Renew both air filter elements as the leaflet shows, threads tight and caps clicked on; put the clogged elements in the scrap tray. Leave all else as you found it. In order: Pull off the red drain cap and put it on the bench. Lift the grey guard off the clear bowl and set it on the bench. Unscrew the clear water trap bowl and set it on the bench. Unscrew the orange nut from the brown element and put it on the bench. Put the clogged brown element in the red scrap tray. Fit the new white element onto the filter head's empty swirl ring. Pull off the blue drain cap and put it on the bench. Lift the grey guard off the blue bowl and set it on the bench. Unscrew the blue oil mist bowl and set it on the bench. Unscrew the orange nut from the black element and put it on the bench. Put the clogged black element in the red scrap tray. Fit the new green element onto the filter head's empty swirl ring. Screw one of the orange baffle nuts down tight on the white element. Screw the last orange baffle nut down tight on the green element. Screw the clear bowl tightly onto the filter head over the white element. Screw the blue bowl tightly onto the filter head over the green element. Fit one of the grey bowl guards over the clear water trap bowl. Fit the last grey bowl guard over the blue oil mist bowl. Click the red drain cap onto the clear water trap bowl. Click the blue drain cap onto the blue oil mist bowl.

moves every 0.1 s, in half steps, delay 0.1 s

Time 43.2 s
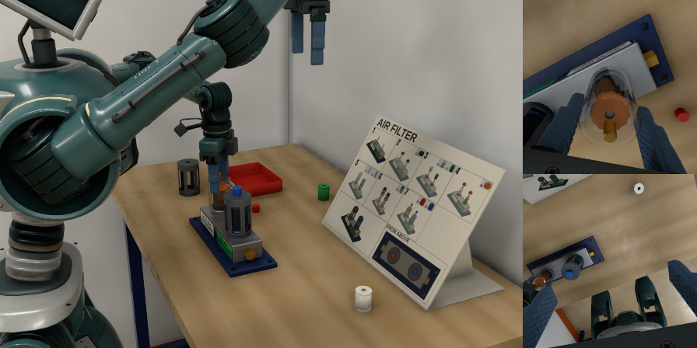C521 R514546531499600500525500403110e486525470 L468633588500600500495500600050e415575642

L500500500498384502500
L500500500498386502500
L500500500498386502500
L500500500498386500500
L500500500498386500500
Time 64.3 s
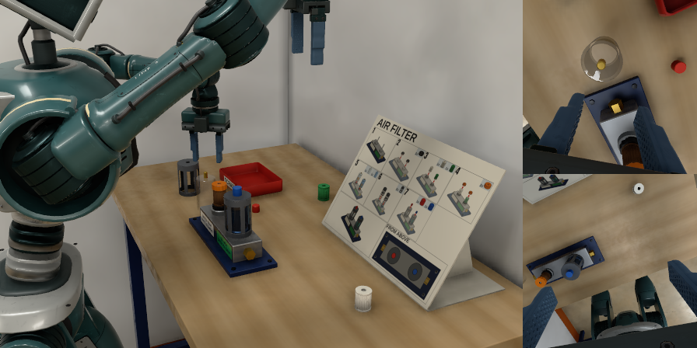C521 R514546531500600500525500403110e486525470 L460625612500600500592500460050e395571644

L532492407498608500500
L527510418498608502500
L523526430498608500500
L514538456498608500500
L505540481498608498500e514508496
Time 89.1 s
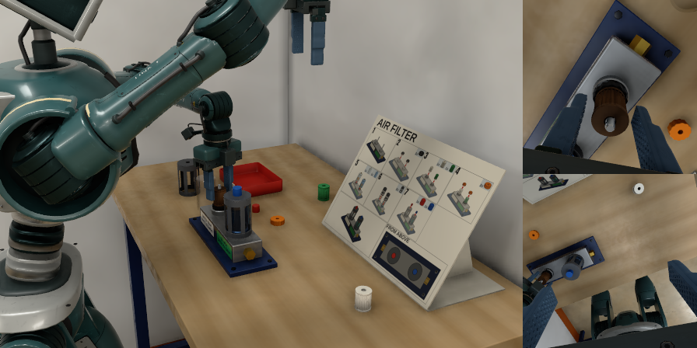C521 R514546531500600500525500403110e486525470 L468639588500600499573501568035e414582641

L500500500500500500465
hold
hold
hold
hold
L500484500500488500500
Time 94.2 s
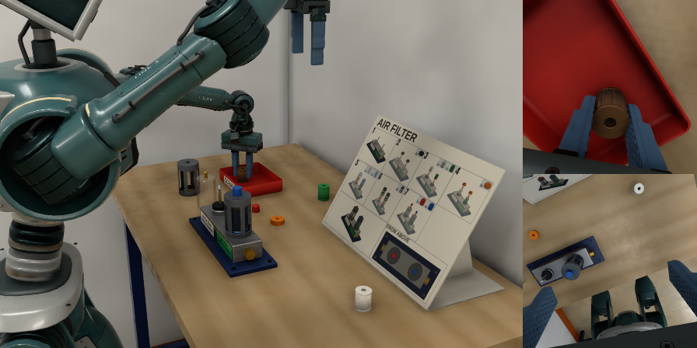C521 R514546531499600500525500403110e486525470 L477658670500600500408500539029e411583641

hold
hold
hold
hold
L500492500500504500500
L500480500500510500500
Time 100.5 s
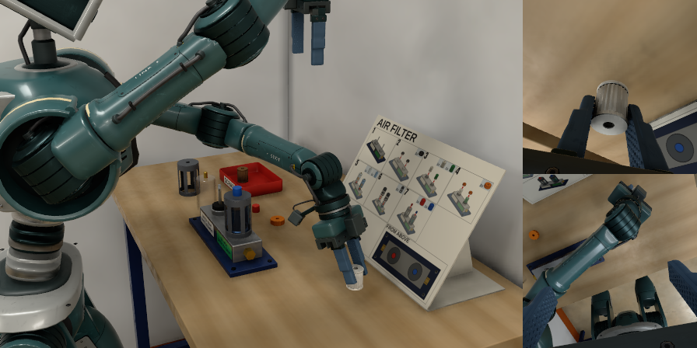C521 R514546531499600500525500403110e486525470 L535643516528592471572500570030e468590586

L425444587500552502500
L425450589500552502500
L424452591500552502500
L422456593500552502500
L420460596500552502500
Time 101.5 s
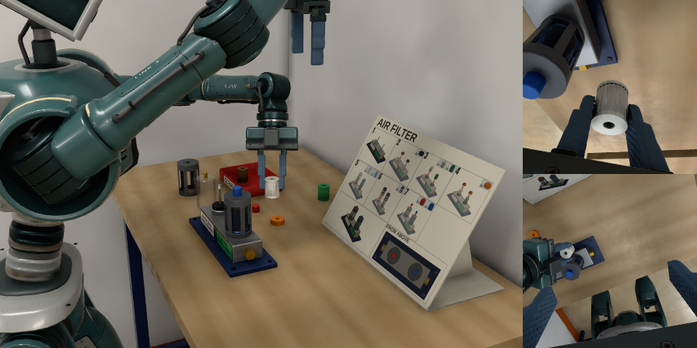C521 R514546531499600500525500403110e486525470 L494620565495592461599499485030e436580632

L417488600500552502500
L421498598500552502500
L436512581500552502500
L454524561500550502500
L473528536502542502500
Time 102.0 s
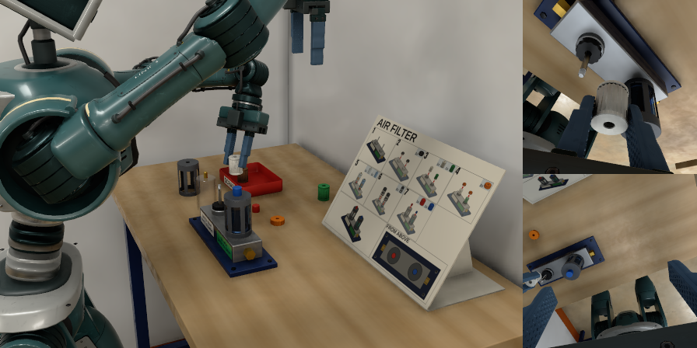C521 R514546531499600500525500403110e486525470 L474621590475592469578499437030e420579640

L488522516502530500500
L497512505500516500500
hold
L500502500
hold
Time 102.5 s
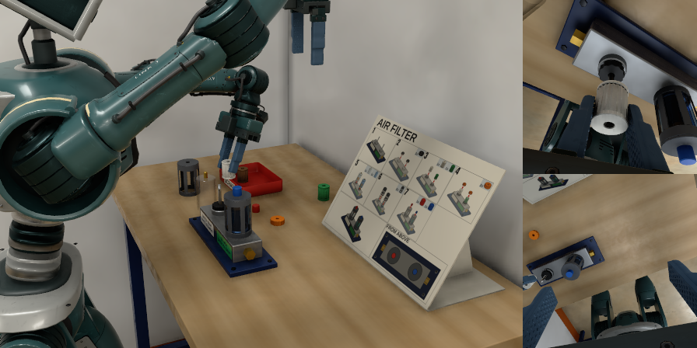C521 R514546531499600500525500403110e486525470 L472624592471592473568500426030e420580639

L497500496
L486502488
L475504477
L477506477
L481506482
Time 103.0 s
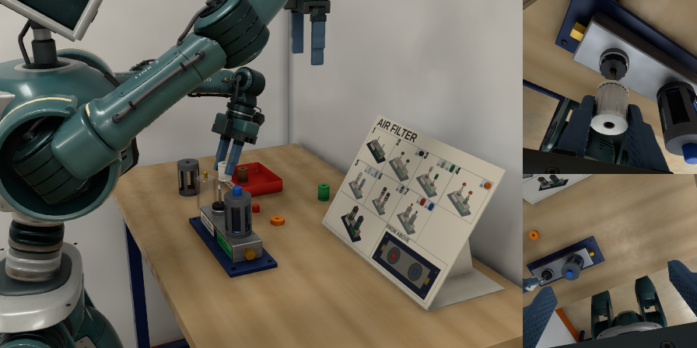C521 R514546531499600500525500403110e486525470 L468625589471592473568500426030e419580640

L491504491500500502500
hold
L500500500
hold
hold
L500504500
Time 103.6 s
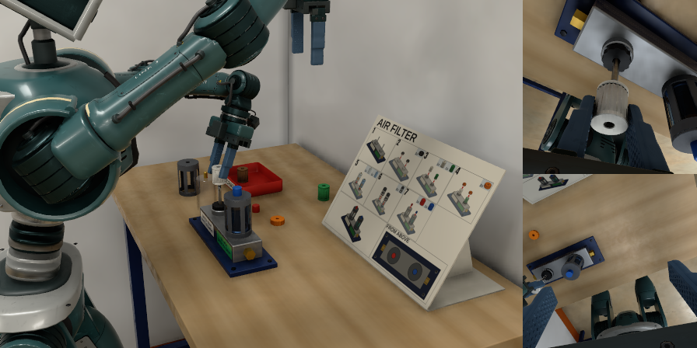C521 R514546531499600500525500403110e486525470 L467625587471592473568500426030e418581640

L500508500
L500508500
L500508500
L500508500
L500508500
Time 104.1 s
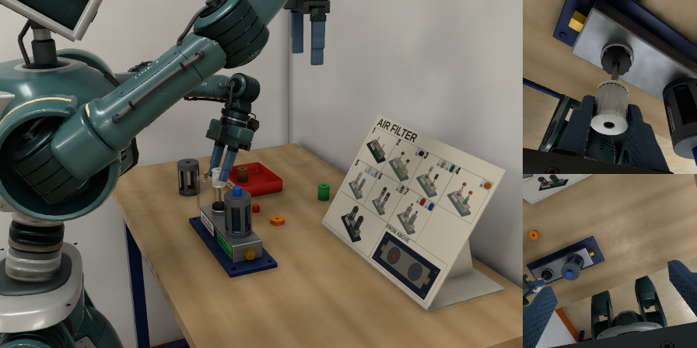C521 R514546531499600500525500403110e486525470 L467627587471592473568500426030e418581640

L500506500
hold
hold
hold
L500516500
L500532500
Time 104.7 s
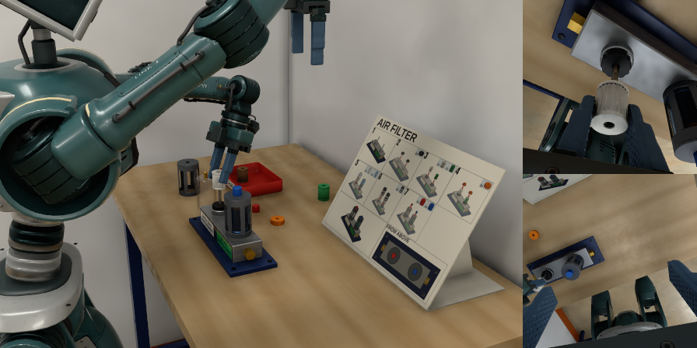C521 R514546531499600500525500403110e486525470 L467629587471592473568500426030e418582640

L500542500
L500544500
L500534498e498504500
L500518498
L500506500
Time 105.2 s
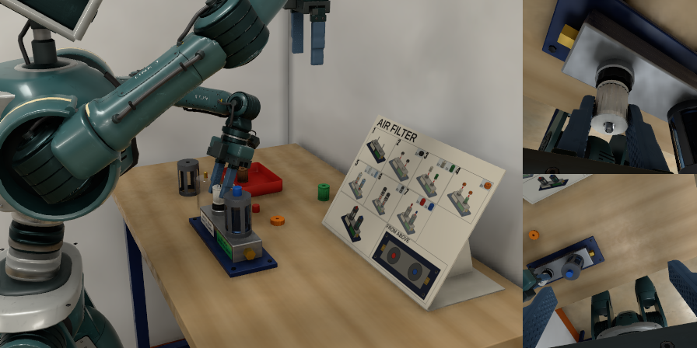C521 R514546531499600500525500403110e486525470 L467639587471592473568500426030e418584640

L500502500
hold
hold
L500500500
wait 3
L500500500500500500514
hold
hold
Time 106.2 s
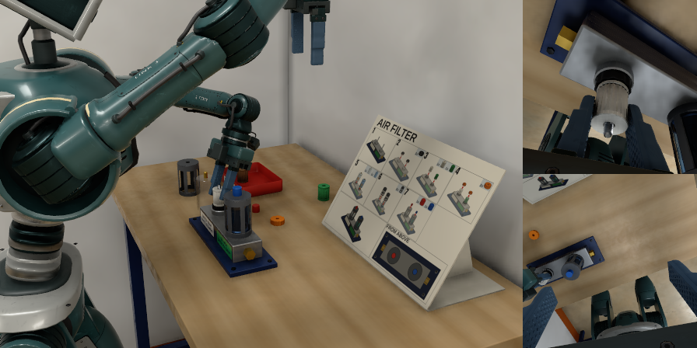C521 R514546531499600500525500403110e486525470 L467639587471592473568500426034e418584640

hold
L500496500
L500484500
L500474502500500498500
L500470500
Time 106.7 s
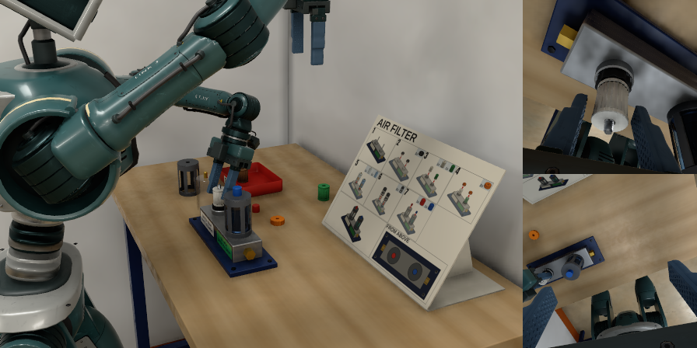C521 R514546531499600500525500403110e486525470 L467636587471592473568500426044e418583640

L500468500
L500468500
L504470497502498500500
L507476489505490495500
L515476474511484490500
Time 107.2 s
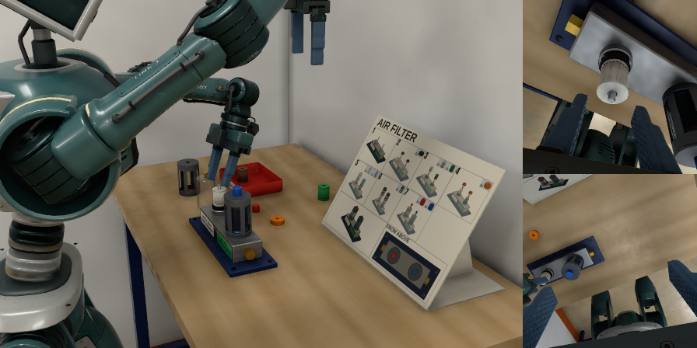C521 R514546531499600500525500403110e486525470 L467628587473593474569500428044e418581640

L525466450514476488500
L535460429518470485500
L539460418520470485500
L538464422522470485500
L532474437522468487500
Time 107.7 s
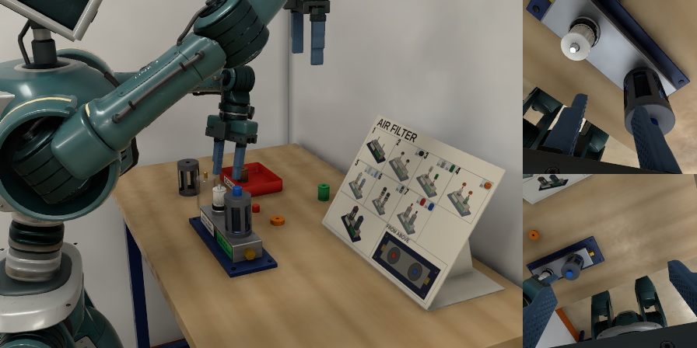C521 R514546531499600500525500403110e486525470 L475618570490598485585501447044e435578633

L522486455521470489500e560478464
L515498474517476492500
L509502489511484494500
hold
L500502500
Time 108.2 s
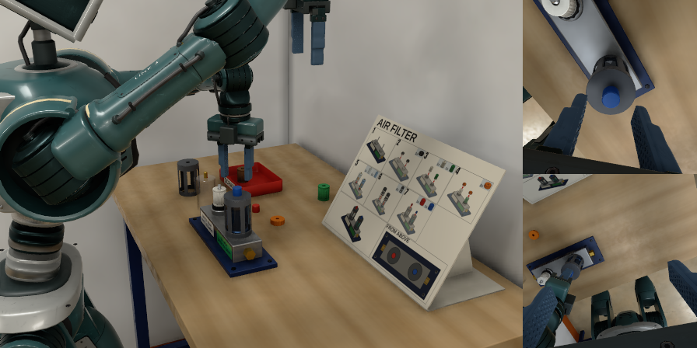C521 R514546530499600500525500403110e486525470 L480616561500600500594500466044e445575626

hold
hold
L500510500500500500489
L500520498
L500532498
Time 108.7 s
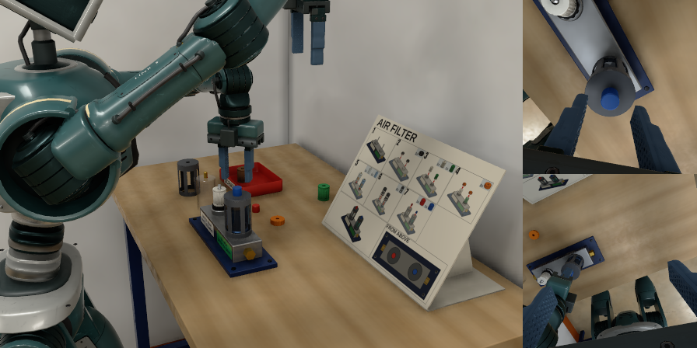C521 R514546531500600500525500403110e486525470 L480619561500600500594500466033e445576626

L500536498
L498530500
L500516500
L500506500
L500502500
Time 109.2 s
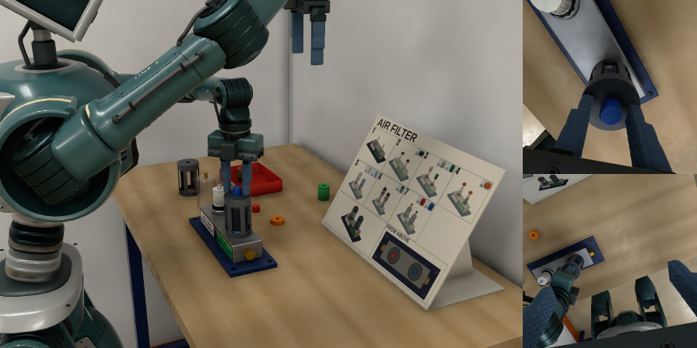C521 R514546531499600500525500403110e486525470 L480625561500600500594500466033e445579626

L500502500500500500466
hold
hold
hold
hold
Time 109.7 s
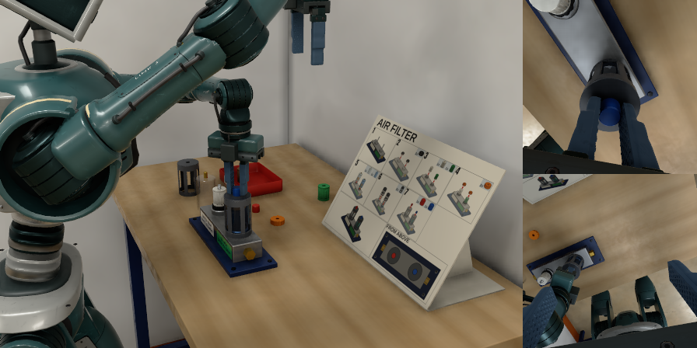C521 R514546531499600500525500403110e486525470 L480625561500600500594500466019e445579626

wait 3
L498486500
L500474500
L510468499
L524474499
L550502499
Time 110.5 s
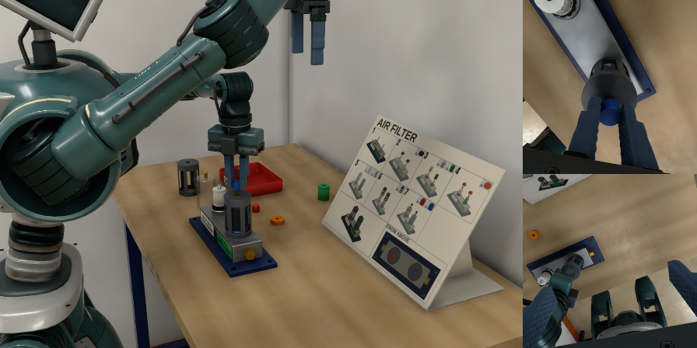C521 R514546531500600500525500403110e486525470 L482619561500600500594500466019e446577625

L572532498
L584558497
L586576496
L582586495500500498500
L576592496
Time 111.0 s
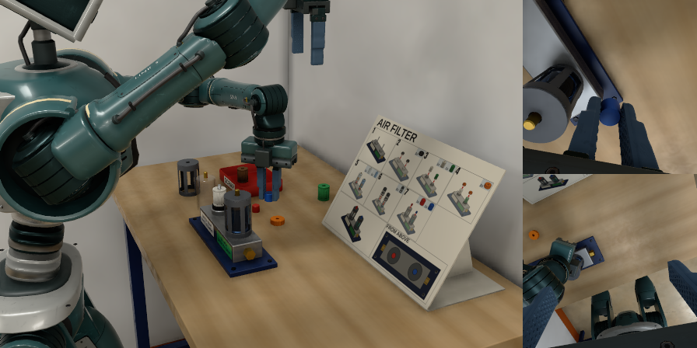C521 R514546531500600500525500403110e486525470 L502633560499600500594501466019e455583616

L564598497
L552598499
L534584497
L518566498
L508546499
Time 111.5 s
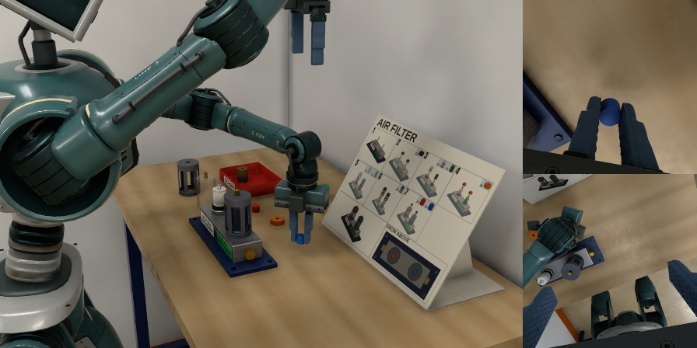C521 R514546531500600500525500403110e486525470 L516657559499600500594501467019e459593606

L502526500
L500512500
hold
hold
hold
L500502500500500500515
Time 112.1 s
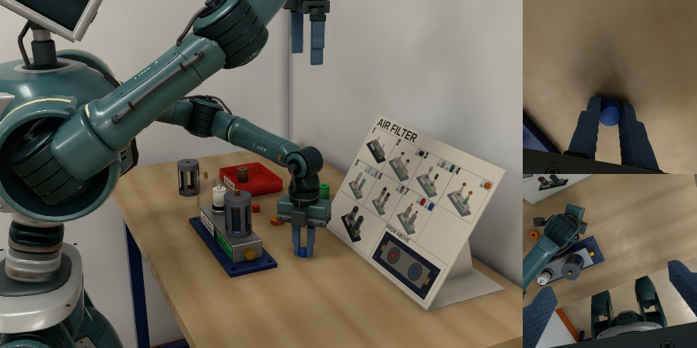C521 R514546531500600500525500403110e486525470 L516662559500600500594500466019e458594605

L500502500500500500514
L500502500
hold
L500492500500506500500
L500478500500514500500
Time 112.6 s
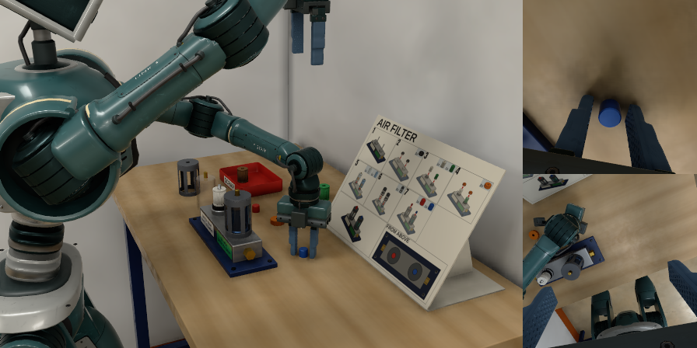C521 R514546531499600500525500403110e486525470 L516662559499600500594500466033e459594605

L496454501500524500500
L488432502500536500500
L474414504500540500540
L456406502500542500540
L438406502500542502540
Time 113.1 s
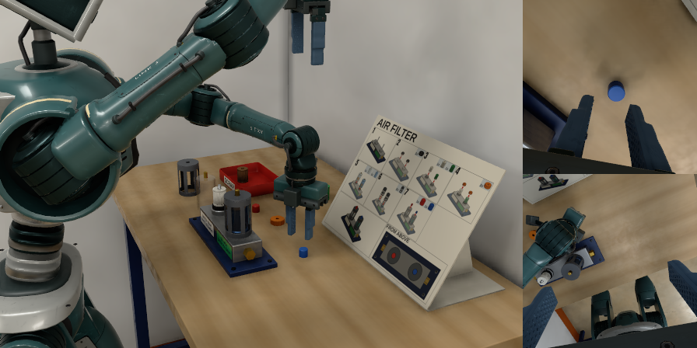C521 R514546531499600500525500403110e486525470 L511642559500600500577499437042e457585612

L426410504500542502500
L420418503500542502500
L412424504500542502500
L414440504500540502500
L422464503500540502500
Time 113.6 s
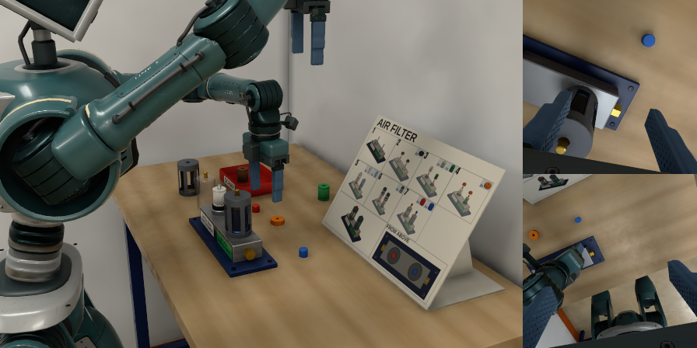C521 R514546531499600500525500403110e486525470 L488621561501600500547500412073e449575624

L442496502498542502500
L468528500498542502500
L486548500500542502500
L496556501500542500500
L500548500500536500500
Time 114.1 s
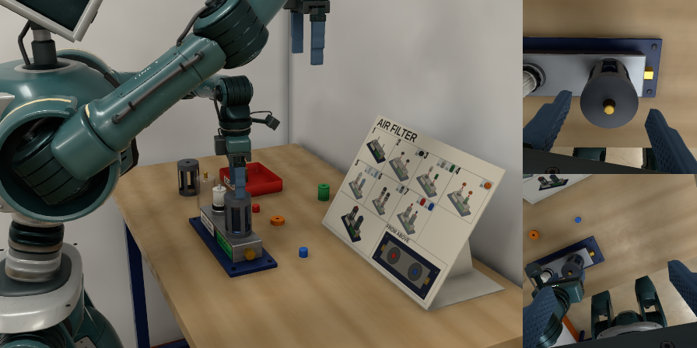C521 R514546531499600500525500403110e486525470 L480626561500600500512500401073e444579627

L500532500500528500500
L500516500500518500460
L500506500500508500460
L500502500500502500460
L500500500500500500460
